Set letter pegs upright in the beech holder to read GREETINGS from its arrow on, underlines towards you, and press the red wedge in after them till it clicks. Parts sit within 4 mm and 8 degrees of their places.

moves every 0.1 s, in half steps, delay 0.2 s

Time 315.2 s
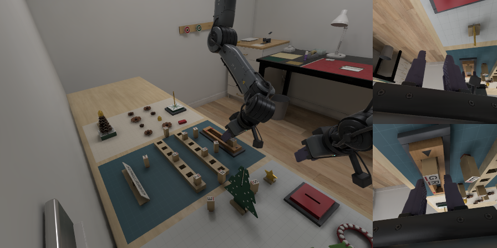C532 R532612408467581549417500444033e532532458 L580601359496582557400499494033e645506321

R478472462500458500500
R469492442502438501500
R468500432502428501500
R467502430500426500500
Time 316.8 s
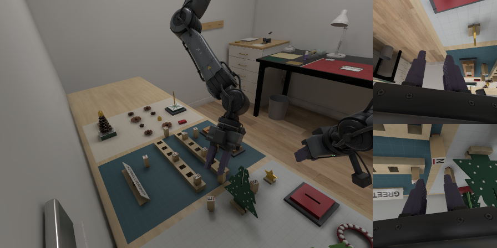C532 R511608353470579447588501452033e497514450 L579601359496582557400499494033e645506321

R487500455498446499500e487468467
R492500470499464497500
R496500486501482498500
hold
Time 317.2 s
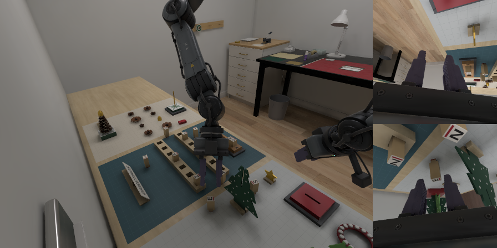C532 R509609342495579439600500492033e494507443 L579601359496582557400499494033e645506321

hold
R500508496500496500500
R499518490500492500500
R500530484
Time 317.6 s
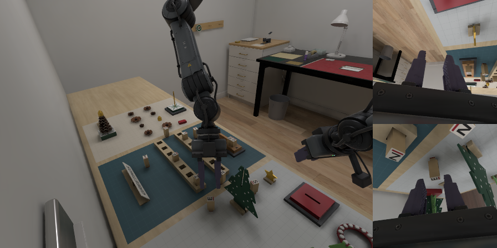C532 R508609342497579439600500496033e494507442 L579601359496582557400499494033e645506321

R501536482500498500500
R500530484
R499520490
R498510496
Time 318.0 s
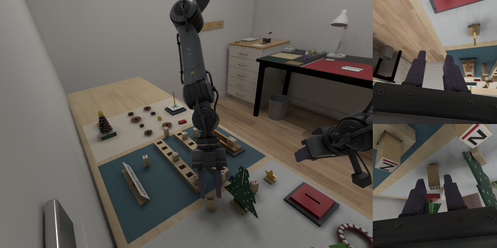C532 R509616338499579439600500499033e502510437 L580601359496582557400500494033e645506321

hold
hold
R500500500500500500467
hold
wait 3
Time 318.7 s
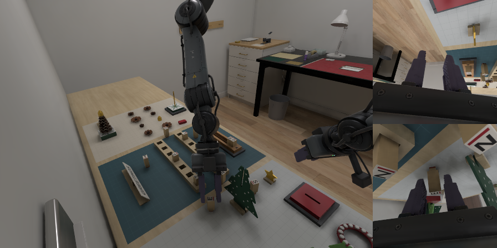C532 R508617338499579439600500498033e504511436 L579601359496582557400499494033e645506321

hold
hold
hold
hold
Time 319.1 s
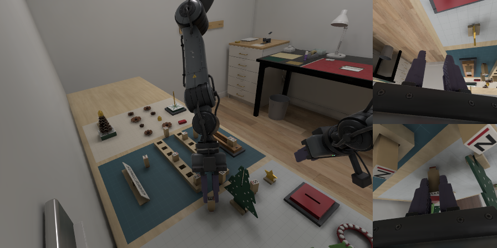C532 R509617338499579439600500498019e504511436 L579601359496582557400499494033e645506321

hold
R499482502
R501462505500498500500
R506444529500492500500e428468539
R518432557500486500500e411458561
R527448592500480500500e416462576
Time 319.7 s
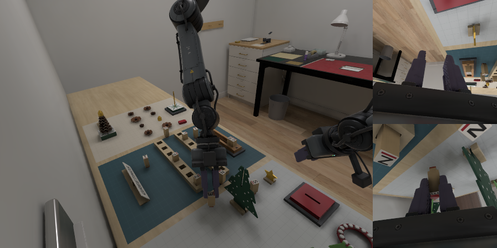C532 R509610340500579439600500501019e495507440 L580601359496582557400499494033e645506321

R536472612498474499500
R540492621499470497500
R539500623501470498500e460478576
R539502623500470500500e468478569
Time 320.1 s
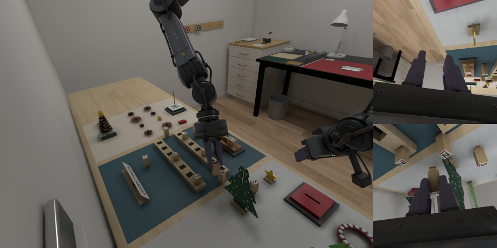C532 R516602363511579440598500519019e480500458 L579601359496582557400499494033e645506321

R539502623500472500500e477488582
R539502623501472498500e487496592
R538502620501472498500e496500597
R533500610500474500500e500496586
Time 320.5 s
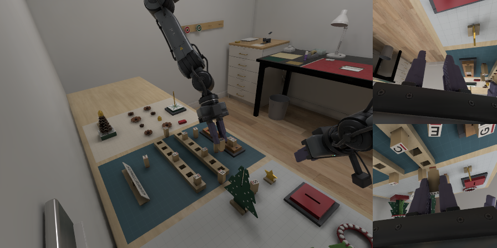C532 R525602390524579444592500540019e474497476 L579601359496582557400499494033e645506321

R530504594500478500500e508500577
R522518557500484500500e514510543
R513536522e515520506
R507540500e513522487
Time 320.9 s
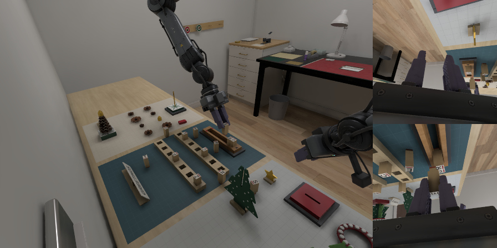C532 R531604410533579449584500554019e476497492 L580601360496582557400499494033e645506321

R504534498
R501520498500500500500
hold
hold
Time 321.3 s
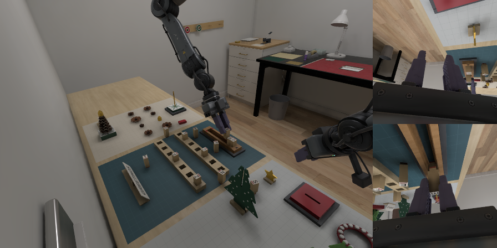C532 R532611410534579449584500555019e478501490 L580601359496582557400499494033e645506321

hold
R499504497
R500508496
R502514497
R501518498
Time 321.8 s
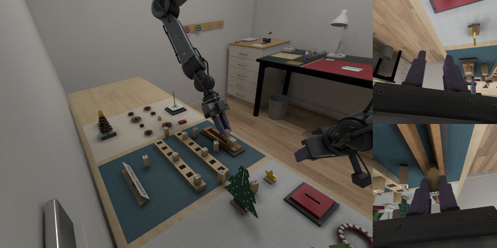C532 R532612410533579449584500555019e478502489 L579601359496582557400499494033e645506321

R501520498
R501520498
R501516498
R501510498498500499514
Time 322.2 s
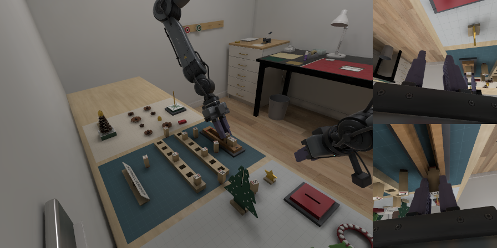C532 R532616409533579449584500555019e480505487 L579601359496582557400499494033e645506321

hold
hold
hold
hold
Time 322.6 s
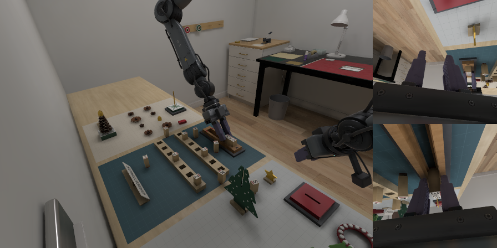C532 R532617409534579448584500555033e481505487 L579601359496582557400499494033e645506321

hold
R500484500 L484502511500488500500
R498462499 L464504525500474500500
R489440498502504501500 L436508546500454500500
R475428495502512501500e472458528 L414512559498438499500
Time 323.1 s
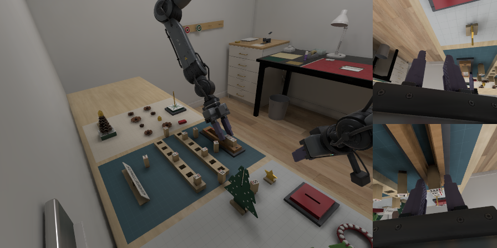C532 R532613409534578448584500555033e480503489 L576601362491582557401500484033e646508323

R441442486500534500500e482466534 L403512566498430499500
R404468478503554499500e495482539 L401512565500426500500
R381486474503568499500e505496531 L402512563500426500500
R370496472502574501500e508504518 L402512563499426502500
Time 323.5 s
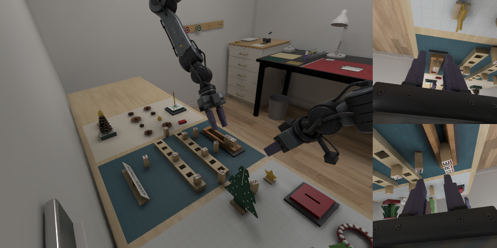C532 R519601406520580443594500533033e476497496 L555604375465582545421500438033e649517337

R365500473502576501500e508510507 L403512561497424501500
R364502475502576501500e508514495 L406514561498424499500
R365502476502576501500e507516483 L409512560498426499500
R367500477503578499500e507518472 L415510557498432499500
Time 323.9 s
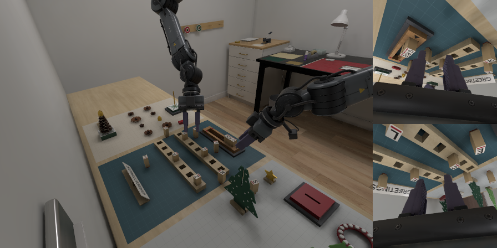C532 R490601400486581442597500476033e477498498 L534607389447582519467501406033e646528363

R371500479503576499500e508522463 L440508543498448499500
R375500480503572499500e510526455 L460506528497464501500
R407502484501556498500e512522460 L479502511497482501500
R441500490500538500500
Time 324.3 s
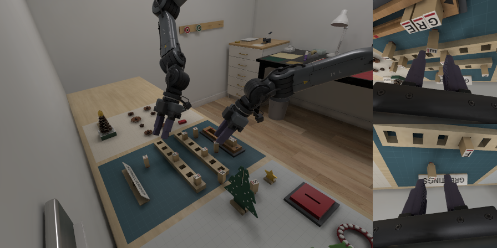C532 R461601395458582460569500427033e479503490 L520609399444583497506500400033e634533384

R472500497502518501500
R492500498 L502502501500500500500
hold
R500500500500500500500
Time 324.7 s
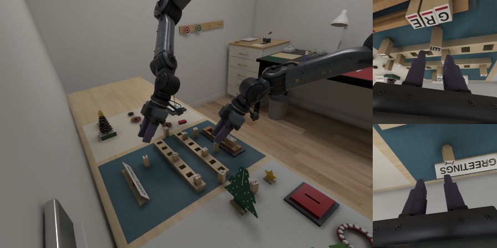C532 R453601394452582468555500417033e481505486 L519609399444583495509500400033e633533385

hold
L497506501500498500500
L495514501
L487524502
L486530501
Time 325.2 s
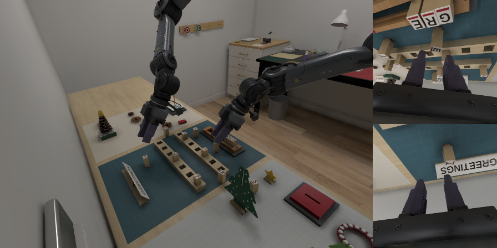C532 R453601394452582468555500416033e481505486 L519610399444583495510500400033e632533386

L487526499
L492518498
L496508500
L500502500
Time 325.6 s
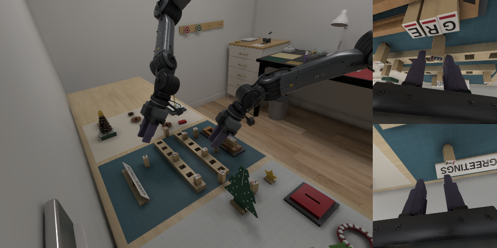C532 R453601394452582468555500417033e481505486 L516616399444583494510500400033e627534387

hold
L500500500500500500467
hold
L500500500
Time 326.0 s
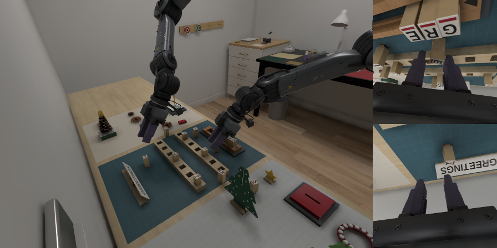C532 R453601394452582468555500417033e481505486 L516616399444583495510500400033e627534387

hold
hold
hold
hold
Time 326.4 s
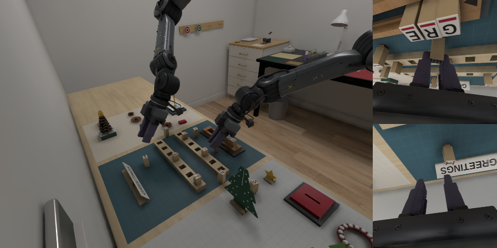C532 R453601394452582468555500417033e481505486 L516616399444583495510500400019e627534387

hold
L500486500
L499468502500502500500
L504448509500512500500
L509434517500528500500
L514444527500546500500
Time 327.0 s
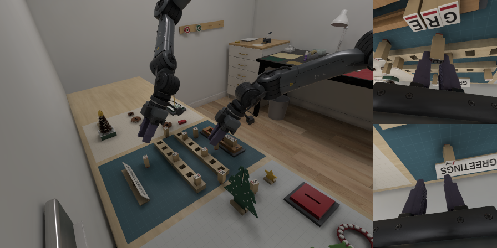C532 R453601394452582468555500417033e481505486 L516609400444583497506500400019e630534385

R501500498 L516464535500562500500
L520484540500570500500
L525496540500570500500
L528502540503570499500
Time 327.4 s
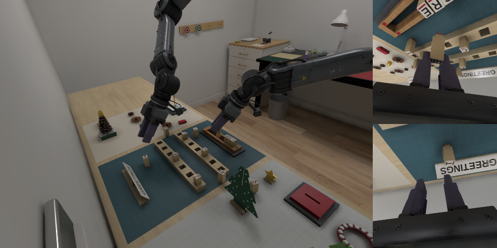C532 R453601394452582468555500417033e481505486 L520601407447583520464499407019e634533376

L527508537503570499500
L526524527501560498500
L522538518501544498500
L514538508503526499500
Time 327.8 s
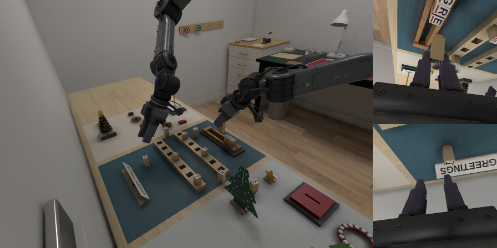C532 R453601394452582468555500417033e481505486 L526603415463583542424499435019e627534369

L506530501
L503518499500502500500
hold
hold
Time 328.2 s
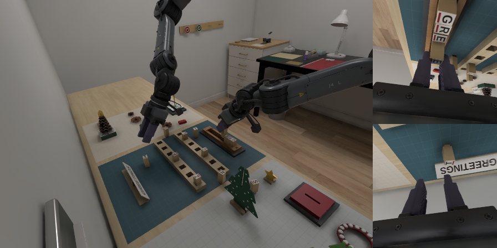C532 R453601394452582468555500417033e481505486 L528609416469582547417500445019e623535367

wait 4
L499500502
hold
hold
hold
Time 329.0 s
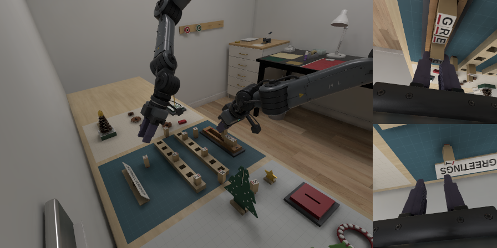C532 R453601394452582468555500417033e481505486 L528609416469582547417500445019e623535367

L501504498
L502508497
L502514497
L502518497
L503520499
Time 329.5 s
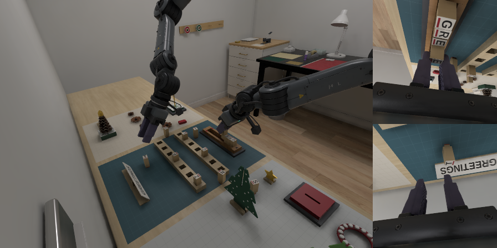C532 R453601394452582468555500417033e481505486 L528611415469582547417500445019e623535367

L501520498
L501516498
L501510498500500500514
hold
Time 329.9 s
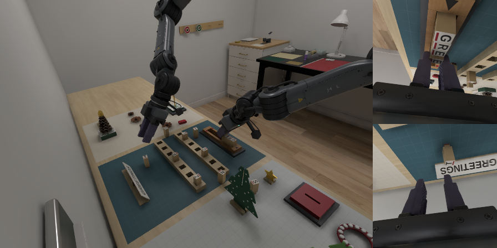C532 R453601394452582468555500417033e481505486 L528615415468582547417500445019e622535367

hold
hold
hold
hold
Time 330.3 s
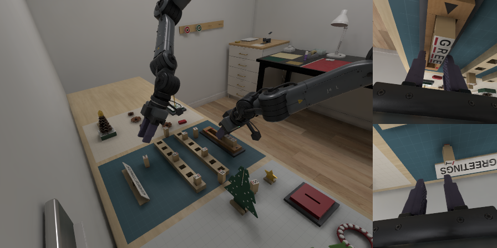C532 R453601394452582468555500417033e481505486 L528616415469582547417500445033e622535367

R504506493500504500500 L500484500
R511514486499510502500 L504466498500496500500
R521526473498518503500 L519446488500482500500
R527534467498524503500 L536436479500468500500e589484511
R525530470498520503500 L556450468500450500500
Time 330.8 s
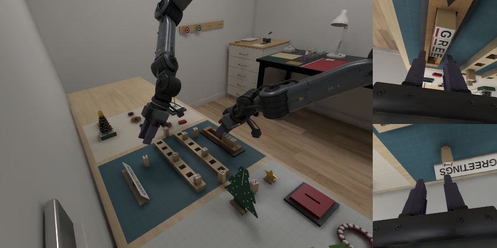C532 R455603392450581471551500414033e483509481 L529611414467582546418500442033e628534366

R513518482499514502500 L566470460502440501500
R506508494 L555486465502448501500
L536496475499464502500
L516502489499482502500
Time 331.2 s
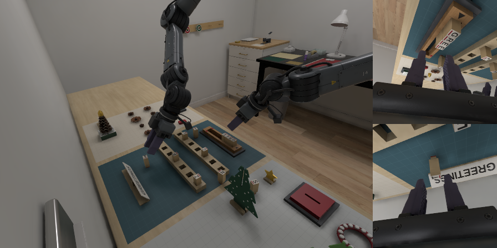C532 R459609386445580477538500408033e488513474 L541601407453582532445501417033e652526371

L506502497
hold
R500500500
R500502500
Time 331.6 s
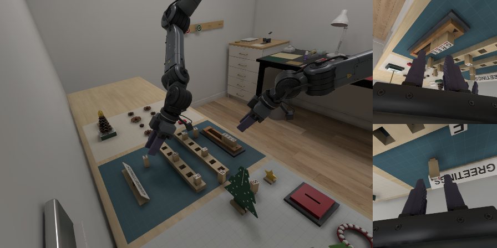C532 R459609386445580477539500408033e488513474 L544601405449582526455500411033e655525372

R497508498500498500500
R493516496499496502500
R487528495
R485536494502498501500
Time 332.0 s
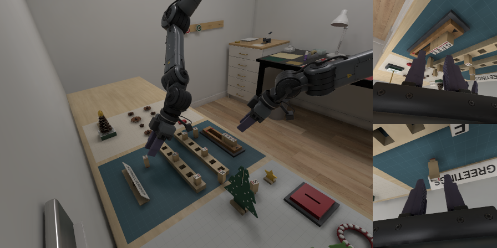C532 R458610386445580476540500408033e489513473 L545601405449582526455500411033e655525372

R487532495
R490520497e504502481
R496510500e499498490
hold
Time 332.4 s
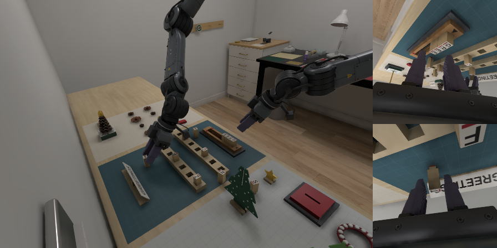C532 R455617385445580476541500409033e491515467 L545601405449582526455500411033e655525372

hold
R500500500500500500467
R500500500
hold
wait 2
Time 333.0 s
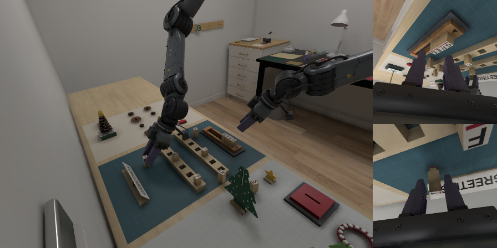C532 R455617385445580476541500409033e491515467 L545601405449582526455500411033e655525372

hold
hold
hold
hold
hold
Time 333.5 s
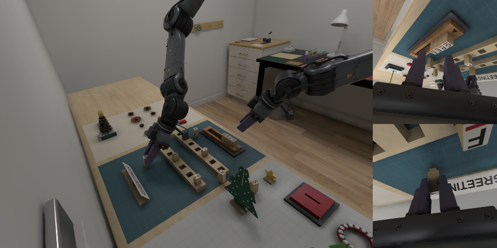C532 R455617385445580476541500409019e491515467 L545601405449582526455500411033e655525372

R503482502500498500500
R511466504500492500500
R533460515500474500500
R564462526500454500500
R589478539500436500500e457454570
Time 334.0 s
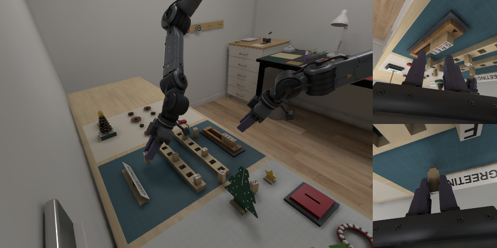C532 R459611386447580471549501413019e487512474 L544601405449582526455500411033e655525372

R605494543500426500500e462454561
R610500546498422499500e472462551
R612502550499420497500e479466543
R611500552500420500500e482468534
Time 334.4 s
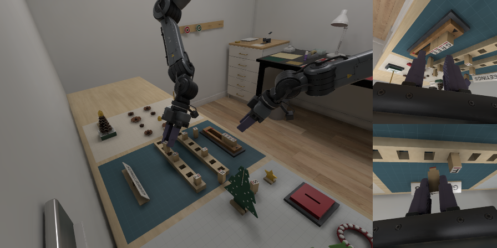C532 R480608395469580448586501449019e479503488 L545601405449582526455500411033e655525372

R614500551500422500500e485474521
R615502554500422500500e494484526
R612502554498422499500e497490524
R606502556501426498500e500494519
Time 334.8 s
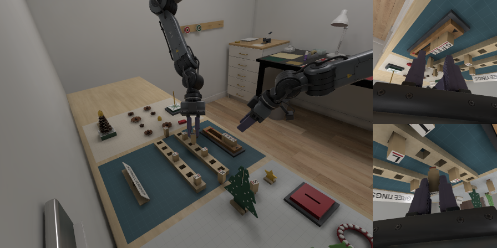C532 R505608407503580440600501507019e476497494 L545601405449582526455500411033e655525372

R595502547501432498500e505502512
R569510529501454498500e510512503
R541518510500476500500
R519512500500490500500
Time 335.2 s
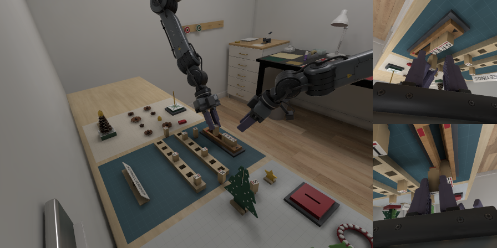C532 R525609417531580448586500551019e477498497 L545601405449582526455500411033e655525372

hold
hold
hold
R499504497
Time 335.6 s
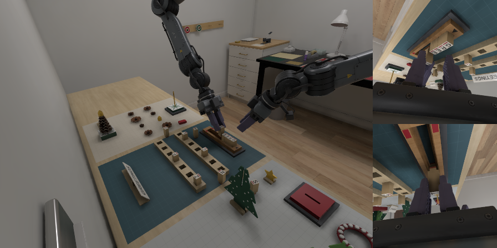C532 R527611417533580450584500555019e478499496 L544601405449582526455500411033e655525372

R499510497
R502514497
R502518497498498499500
R501520498
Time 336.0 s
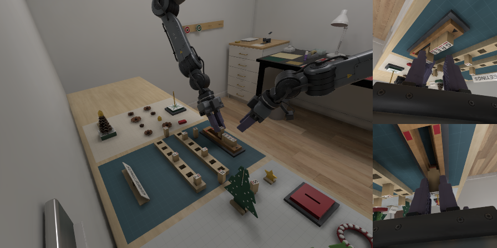C532 R528613416533580450584500555019e478500495 L545601405449582526455500411033e655525372

R501518498500500500500
R501514498
R499510497500500500514
hold
